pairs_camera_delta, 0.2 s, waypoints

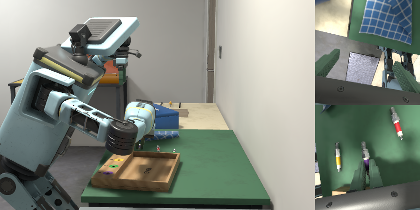R -76 174 1858, -9 77 63, 99 13 -1, 9. L -178 -120 2215, 0 98 18, -3 18 -98, 110. Base. Camera 557, 0 -98 -18

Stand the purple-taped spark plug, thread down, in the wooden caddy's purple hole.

R: position x=-5 y=-19 z=-22 rotation rx=-5.6 ry=+4.5 rz=+6.3 grip=-9 | L: position x=+0 y=+0 z=+0
